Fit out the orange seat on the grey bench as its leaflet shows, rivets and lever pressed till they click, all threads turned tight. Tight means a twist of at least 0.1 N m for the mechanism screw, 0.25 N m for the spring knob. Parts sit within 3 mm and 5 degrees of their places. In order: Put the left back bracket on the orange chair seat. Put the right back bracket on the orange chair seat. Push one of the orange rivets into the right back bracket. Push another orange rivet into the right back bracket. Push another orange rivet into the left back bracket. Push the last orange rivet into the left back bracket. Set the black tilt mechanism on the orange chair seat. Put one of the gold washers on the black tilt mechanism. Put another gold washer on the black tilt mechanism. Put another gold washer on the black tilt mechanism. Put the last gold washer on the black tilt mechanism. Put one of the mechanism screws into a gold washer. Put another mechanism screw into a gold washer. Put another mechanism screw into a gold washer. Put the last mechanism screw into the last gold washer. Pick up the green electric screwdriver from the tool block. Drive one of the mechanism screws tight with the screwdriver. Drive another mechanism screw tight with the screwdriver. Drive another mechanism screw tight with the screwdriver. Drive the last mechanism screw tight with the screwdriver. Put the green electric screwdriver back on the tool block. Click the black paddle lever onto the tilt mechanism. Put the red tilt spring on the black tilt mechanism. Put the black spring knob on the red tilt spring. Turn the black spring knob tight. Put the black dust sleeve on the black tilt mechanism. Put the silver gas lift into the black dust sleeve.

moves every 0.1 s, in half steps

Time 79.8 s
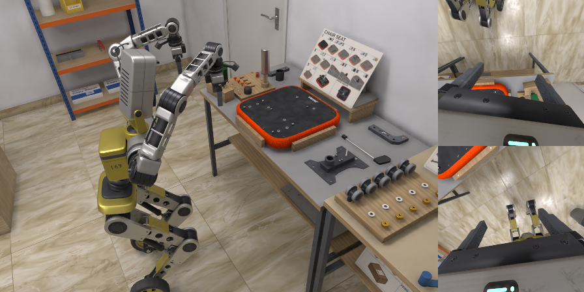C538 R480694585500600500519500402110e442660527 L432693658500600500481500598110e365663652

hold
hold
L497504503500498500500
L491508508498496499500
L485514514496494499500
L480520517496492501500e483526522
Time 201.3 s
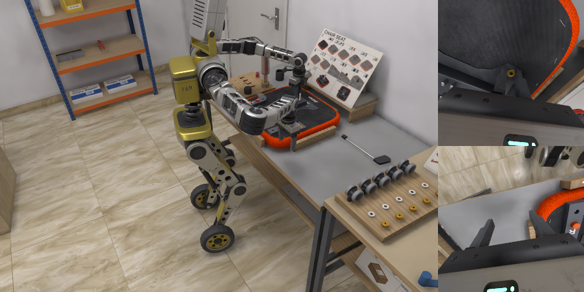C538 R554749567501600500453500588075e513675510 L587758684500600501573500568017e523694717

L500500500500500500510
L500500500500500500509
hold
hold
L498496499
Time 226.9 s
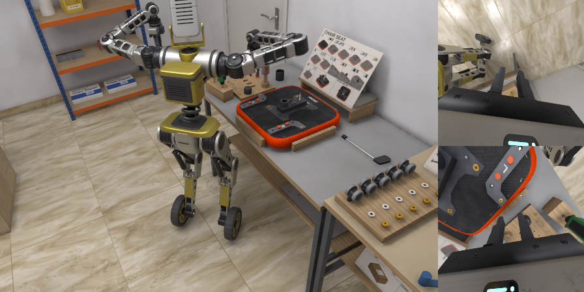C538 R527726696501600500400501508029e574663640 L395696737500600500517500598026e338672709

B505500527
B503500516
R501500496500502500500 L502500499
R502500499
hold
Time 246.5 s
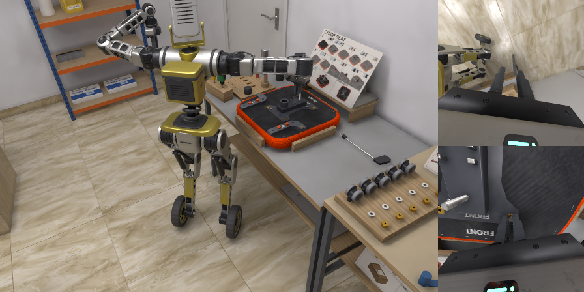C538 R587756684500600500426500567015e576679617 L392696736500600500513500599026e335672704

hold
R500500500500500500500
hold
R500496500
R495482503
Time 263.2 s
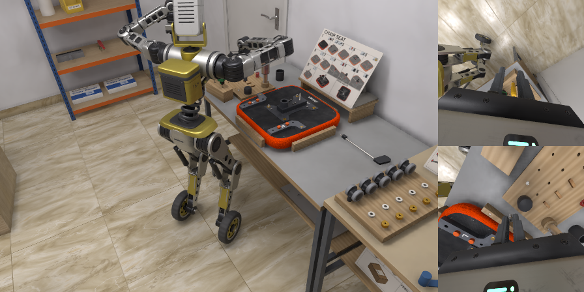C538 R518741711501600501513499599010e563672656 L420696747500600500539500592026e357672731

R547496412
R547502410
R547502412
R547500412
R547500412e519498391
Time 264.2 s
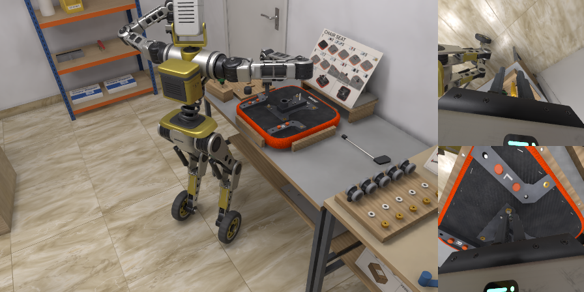C538 R544741662500600501513499599010e572674597 L420696747500600500539500592026e357672731

R547506412
R546512413498500501500
R546516415e436528398
R546516415
R542518421
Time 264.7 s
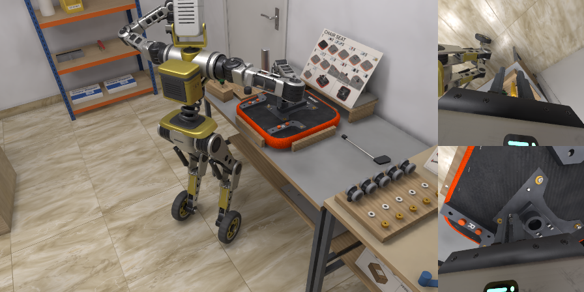C538 R557744639500600500513500599010e556681567 L420696747500600500539500592026e357673732

R531524443
R517526470
R508518488
hold
hold
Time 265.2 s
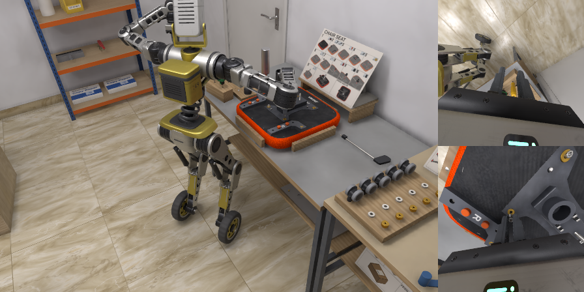C538 R561749630500600499513501599010e549682560 L420696747500600500539500592026e357673732

hold
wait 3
R501512502502500501500
R501522502
R502522501
R500518500
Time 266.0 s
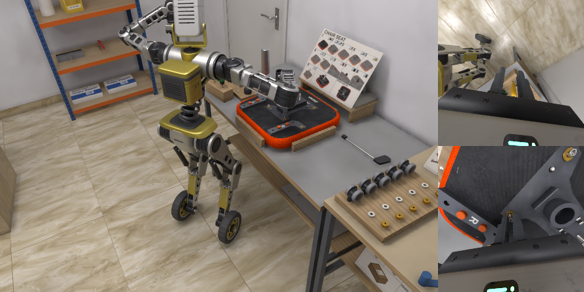C538 R562752630500600500513500599010e550681561 L420696747500600500539500592026e357673732

R499516502
R499514502
R500514500
R500514500
hold
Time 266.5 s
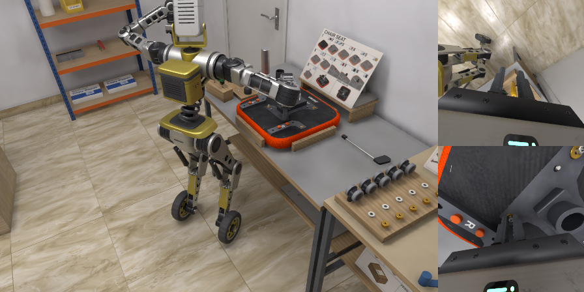C538 R561756630500600500513500599010e551681562 L420696747500600500539500592026e357673732

hold
hold
R501502502501500498513
hold
hold
hold
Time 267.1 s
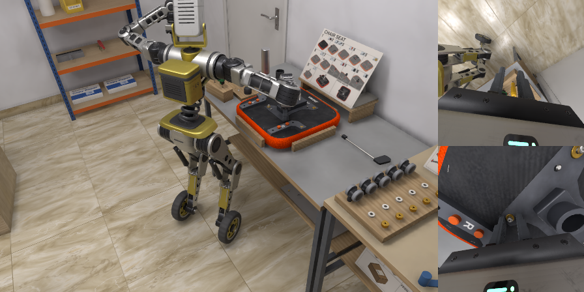C538 R562757631501600500513500599023e552681562 L420696747500600500539500592026e357673732

R501488498
R500466500e487506486
R498440501e485512487
R496416505e490508491
R487420523e513502512
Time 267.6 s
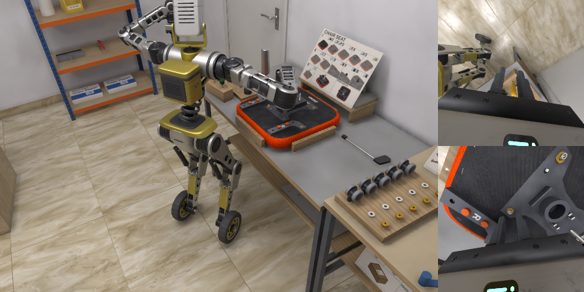C538 R561744631501600501513499599023e549682560 L420696747500600500539500592026e357672732

R469446556499500502500
R458472579
R453490590
R450500592
R448502591
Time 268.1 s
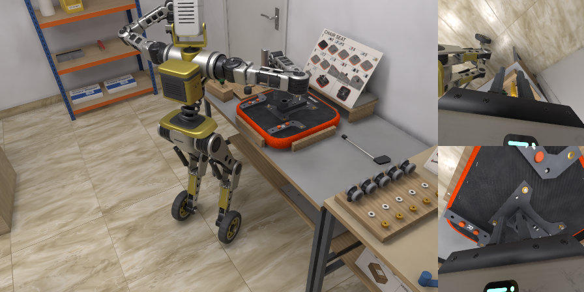C538 R550737651500600500513500599023e566677581 L420696747500600500539500592026e357672732

R450500592
R450500592
R450500592e521474629
R450500592
R450498592
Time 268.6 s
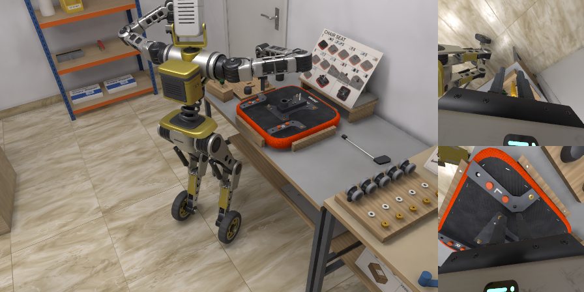C538 R536737677500600500513500599023e574670616 L420696747500600500539500592026e357673732

R448500591
R450504592
R452510592
R454524587
R455540583e458518592
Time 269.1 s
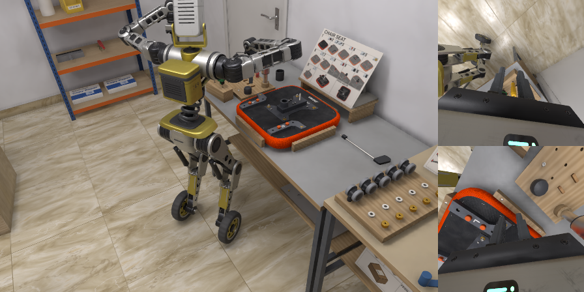C538 R522739702500600500513500599023e567671647 L420696747500600500539500592026e357673732

R459554577e454524585
R459560576
R462560574
R464560573
R469554564
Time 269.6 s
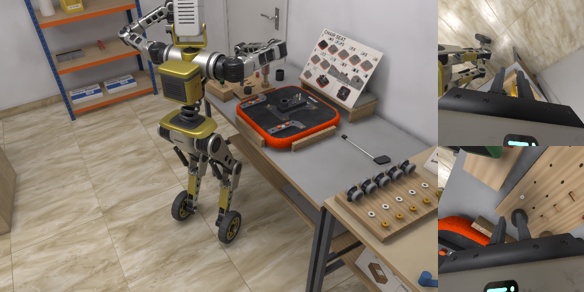C538 R510755722500600500513500599023e553680668 L420696747500600500539500592026e357673732

R475542549
R487526530
R497512512
hold
hold
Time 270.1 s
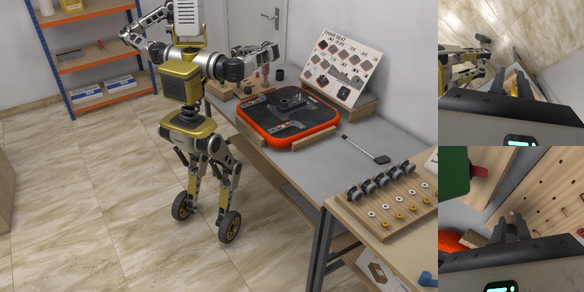C538 R507761730500600500513500599023e547685673 L420696747500600500539500592026e357673732

hold
hold
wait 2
R499518502498500499497
R501534504498500499495
R499536502
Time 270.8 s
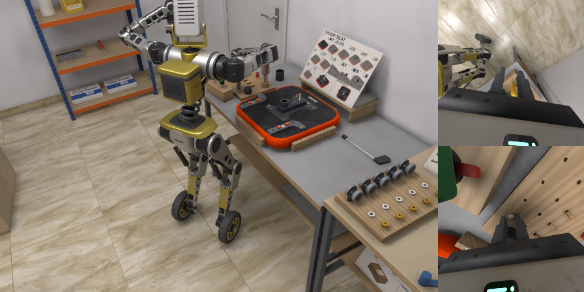C538 R507766730500600499513501599018e546687674 L420696747500600500539500592026e357673732

R500528500
R500516500
hold
hold
R500500500
R500500500501500498482
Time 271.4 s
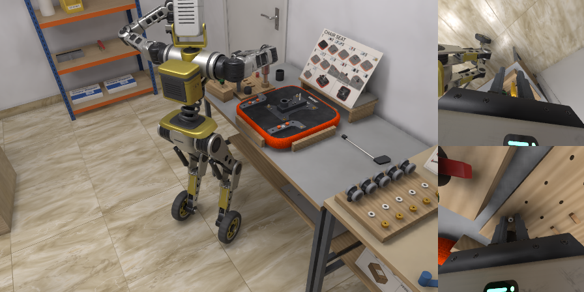C538 R507769730500600500513500599018e545689674 L420696747500600500539500592026e357673732

hold
hold
hold
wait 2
R500480500
R502458494
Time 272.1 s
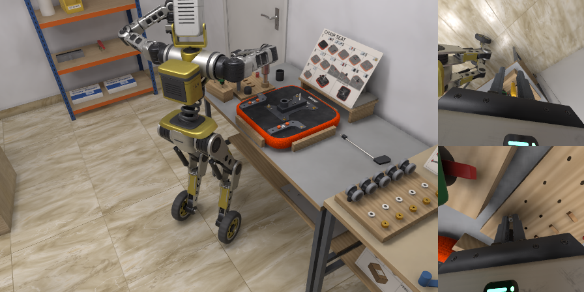C538 R507766730501600500513500599010e545688674 L420696747500600500539500592026e357673732

R507438477
R512426458
R518422445
R520424439
R521428435
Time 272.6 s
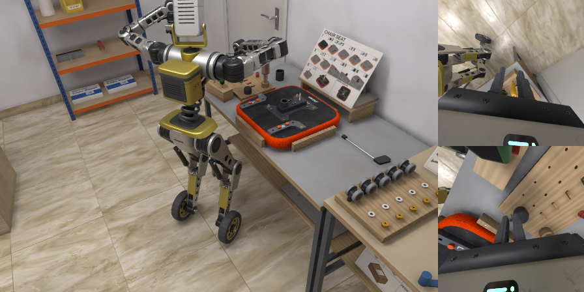C538 R511746717501600501513499599010e556676665 L420696747500600500539500592026e357673732

R527432435e542456443
R542448433498500501500e542464433
R558466431
R570486433
R575496435
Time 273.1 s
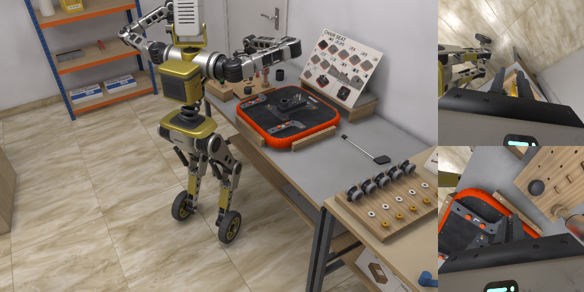C538 R526736699500600500513500599010e568669645 L420696747500600500539500592026e357673732

R577500435
R577500437
R577500437
R577500437500500500500
R577500437e501502404
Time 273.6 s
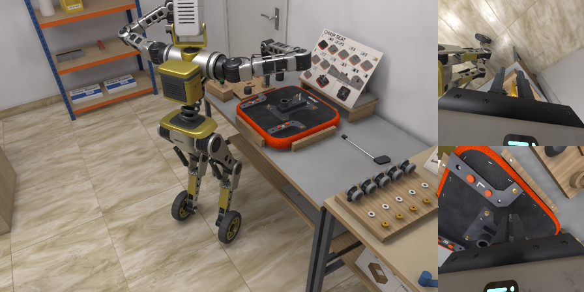C538 R545735683500600500513500599010e574671618 L420696747500600500539500592026e357673732

R577502437
R577500437
R579500438
R579500438
R579500438
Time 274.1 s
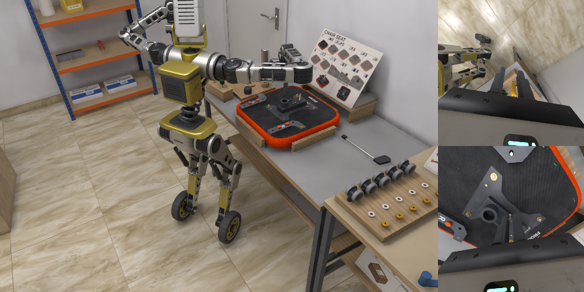C538 R569736664500600500513500599010e571675594 L420696747500600500539500592026e357673732

R580504442
R582510447
R585520460e491500481
R589528474
R590534485
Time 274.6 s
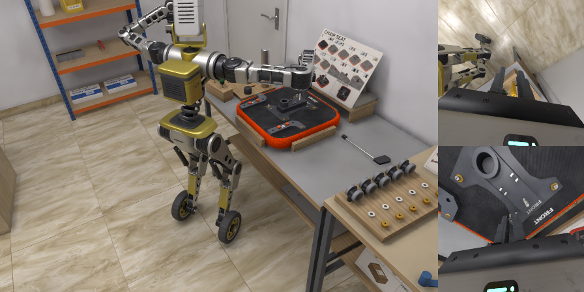C538 R592741653500600500513500599010e568676585 L420696747500600500539500592026e357672732

R584540491
R559538497
R532534499
R513520500
hold
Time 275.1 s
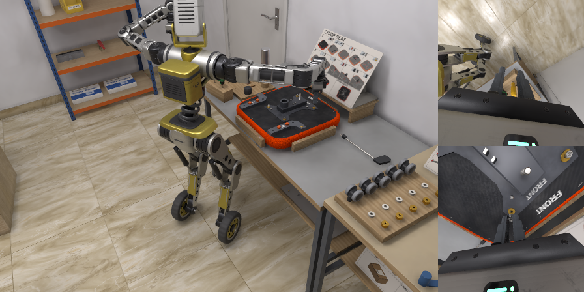C538 R604748652500600500513500599010e570677590 L420696747500600500539500592026e357672732

R499500502
R499500502
hold
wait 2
R499512502
R501524504
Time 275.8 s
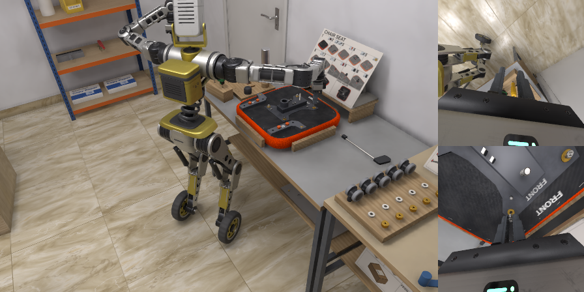C538 R603750652500600500513500599010e570677591 L420696747500600500539500592026e357672732

R501524504
R500518500
R500514500502500501500
R500514500
R500516500
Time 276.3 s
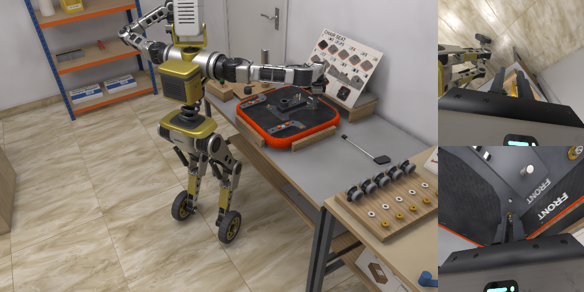C538 R604755653500600501513499599010e570678592 L420696747500600500539500592026e357672732

R500514500
R500508500
hold
hold
R501502502500498500513
hold
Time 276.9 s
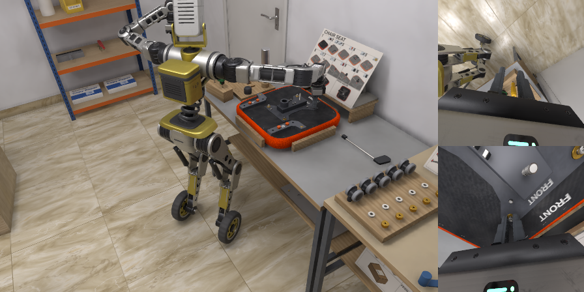C538 R604756653500600500512500599022e571678592 L420696747500600500539500592026e357672732

R501502502500500500500
hold
R498488499
R497468503500498500500
R487446517499494502504
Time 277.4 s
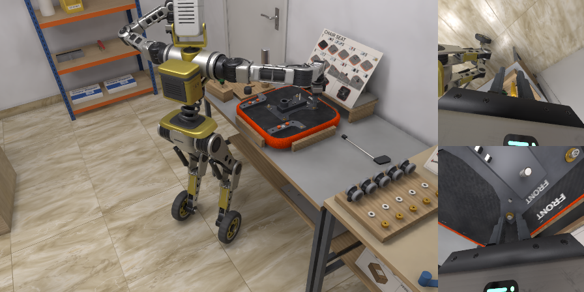C538 R603752654500600500512500599027e571678592 L420696747500600500539500592026e357672732

R470432539501486504500
R459424555500480506503e507480527
R456422558500478508500e510474538
R456424558500478508504
R456424558498478506500
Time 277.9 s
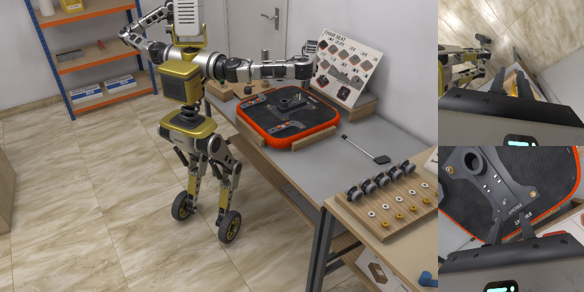C538 R592731668494600500493500600034e572673599 L420696747500600500539500592026e357673732

R455424560498478506503
R453424559500478508500
R448432558500478508504
R435446558498478508500
R421466556498478508504
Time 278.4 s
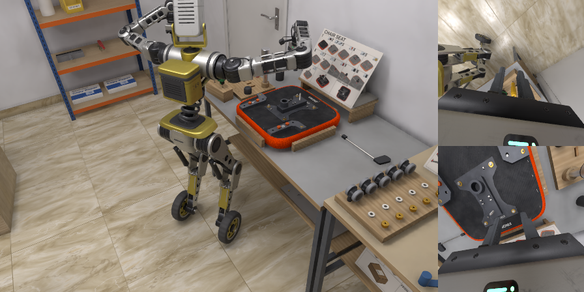C538 R576713684488599496472500596045e574666614 L420696747500600500539500592026e357673732

R411486553498478506500
R406500550498478506503e494484555
R407504548498478508500
R407502548498478508503
R405502547498478508500
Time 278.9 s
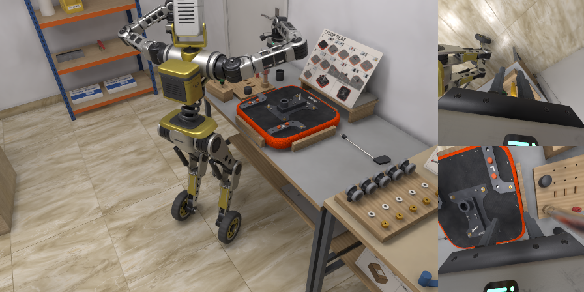C538 R550713698483598491452500588051e572663630 L420696747500600500539500592026e357672732

R405502547496478505504
R405502547496478505500
R405502547496480505503
R407504548496480505500
R407502548496478507504e454494578
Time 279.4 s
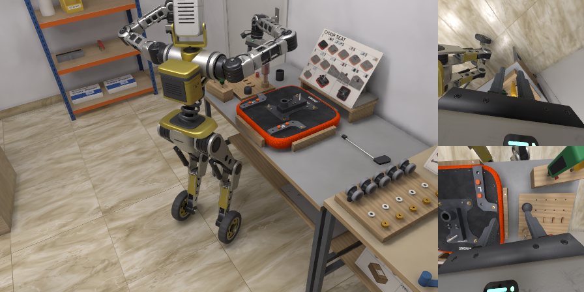C538 R524714711481597483435501576062e564662651 L420696747500600500539500592026e357672732

R407502548496478507500
R407502548496478505503
R407502548496478505500
R407502546496480505504
R408502544497480503500
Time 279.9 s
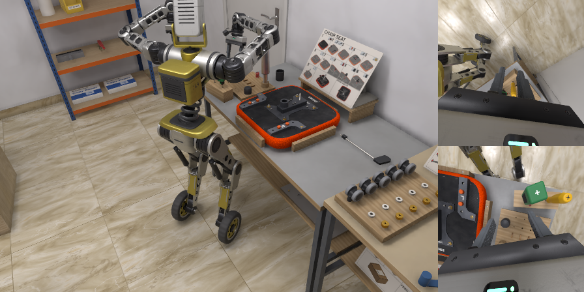C538 R498714723481595474421500561069e546662673 L420696747500600500539500592026e357673732

R419502541497482503500
R437502531497486503500
R461502520499490502500
hold
R498500501500500500500
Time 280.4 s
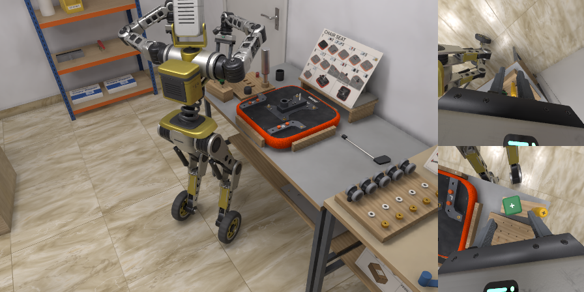C538 R486714729482594471415500553069e531664682 L420696747500600500539500592026e357673732

hold
R500500500
hold
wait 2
R495512496
R490528491501498498494
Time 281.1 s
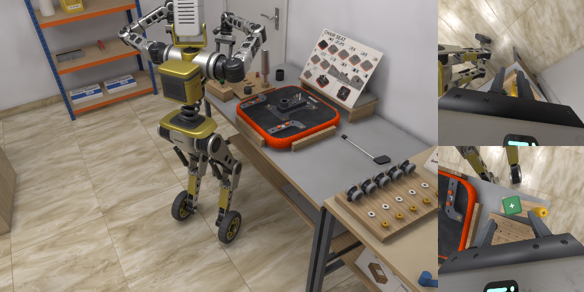C538 R486715729482594471415500553069e531665682 L420696747500600500539500592026e357673732

R484546485502498494500
R479558479502498494492
R481566478
R487564480
R492552483
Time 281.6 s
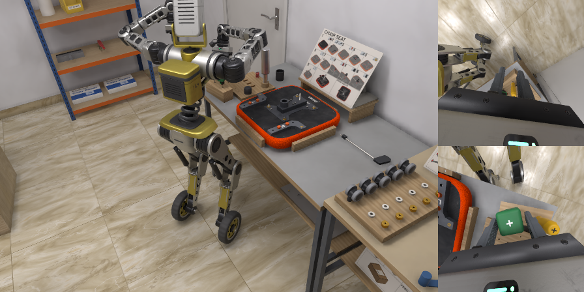C538 R482729724486595471414503552057e533671682 L420696747500600500539500592026e357673732

R495536490
R497518495
R499506498500500500497
hold
hold
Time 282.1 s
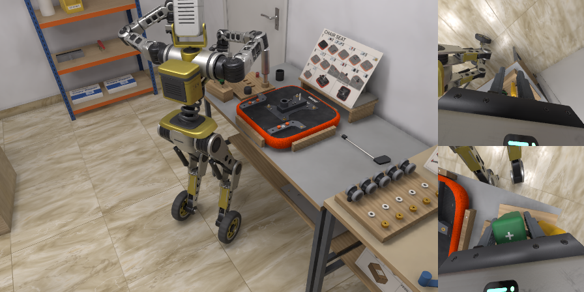C538 R481736722485595471414503552054e533673682 L420696747500600500539500592026e357673732

hold
hold
R500500500500500500460
R500500500500500500460
R500500500500500500490
R500500500500500500490
R500500500500500500490
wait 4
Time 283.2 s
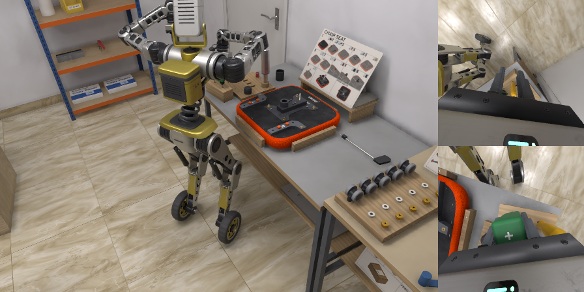C538 R481736722485595471414503552042e533673682 L420696747500600500539500592026e357673732

R500478500
R500450500
R500422500
R502402499
R511398491
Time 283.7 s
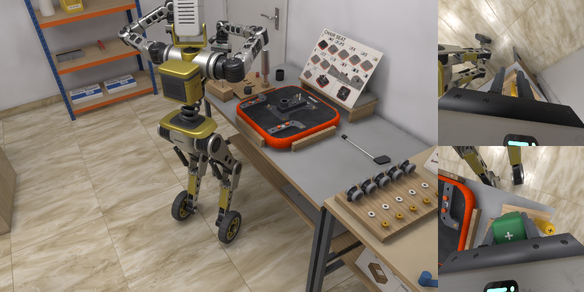C538 R481721722485595471414502552042e534666681 L420696747500600500539500592026e357673732

R523410478
R545446453
R565480434
R576496426499500502500
R576500424
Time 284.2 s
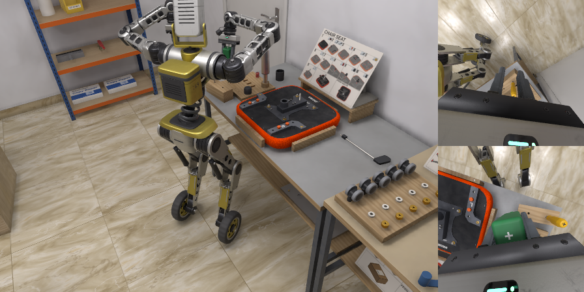C538 R494708709485595472414502552042e549659669 L420696747500600500539500592026e357673732

R576500424
R576500424498500501500
R576498426e557502411
R576500426499500502500e550504406
R574500424e546512401
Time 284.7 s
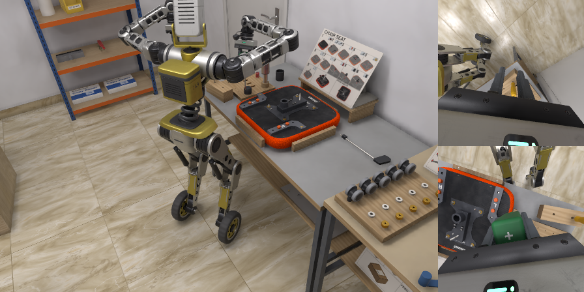C538 R515708688484595472415501552042e566660645 L420696747500600500539500592026e357673732

R574500424e537516401
R576502424498500501500e527514402
R576506426
R576510426499500502500
R571514429
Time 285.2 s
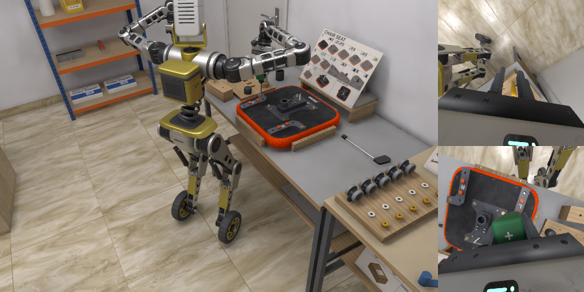C538 R536709668482594471415500552042e574666617 L420696747500600500539500592026e357673732

R550522450
R527528472
R512520489
hold
hold
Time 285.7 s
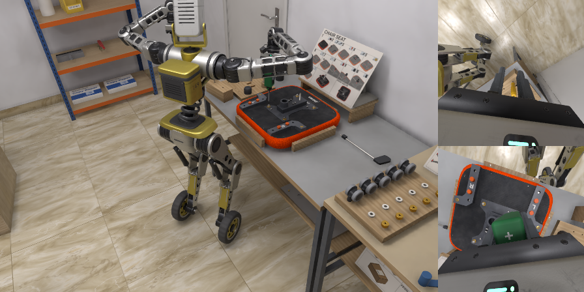C538 R543714660482594471415500552042e573670607 L420696747500600500539500592026e357672732

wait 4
R499502502
R499508502
R499510502
R500510500
R500510500
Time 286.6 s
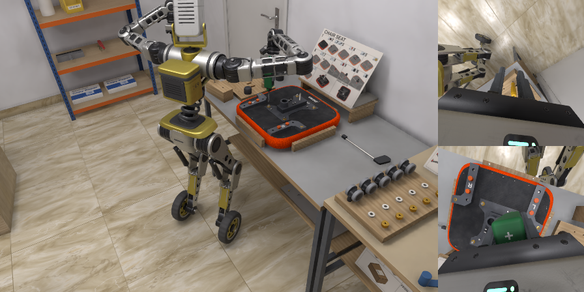C538 R543717660482594471415500552042e574670607 L420696747500600500539500592026e357672732

R500510500
hold
hold
hold
R500510500
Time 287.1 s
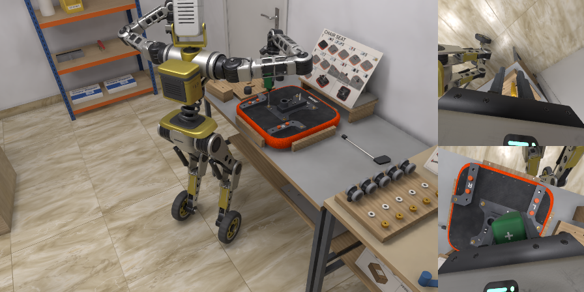C538 R543717660482594471415500552042e574670607 L420696747500600500539500592026e357672732

hold
R500510500
hold
R500510500
hold
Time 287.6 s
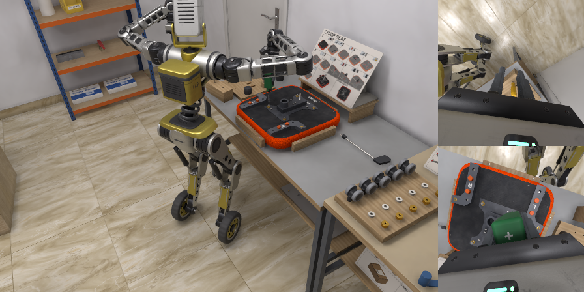C538 R543717660482594471415500552042e574670608 L420696747500600500539500592026e357672732

R500510500
hold
R500510500
hold
hold
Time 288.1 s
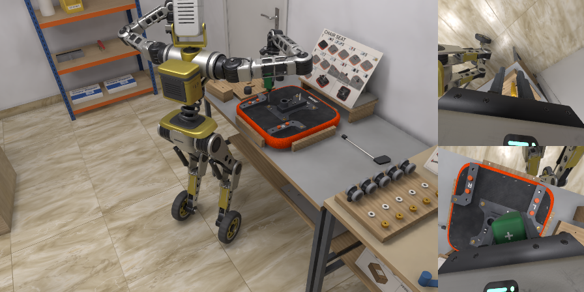C538 R543717660482594471415500552042e574670608 L420696747500600500539500592026e357672732

R500510500
hold
hold
R500510500
hold
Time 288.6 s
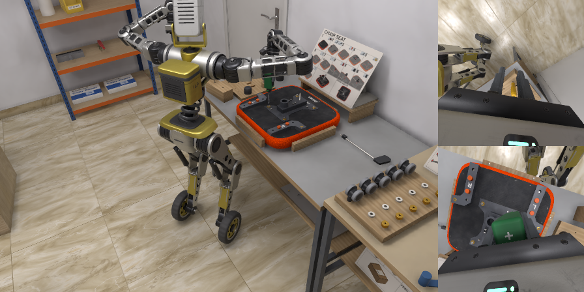C538 R543717660482594471415500552042e574670608 L420696747500600500539500592026e357672732

hold
hold
R500510500
hold
hold
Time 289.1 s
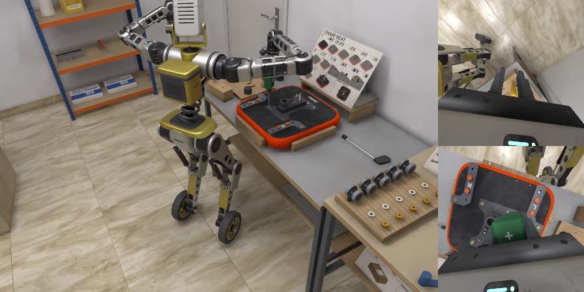C538 R543718660482594471415500552042e574671608 L420696747500600500539500592026e357672732

hold
hold
hold
R500510500
hold
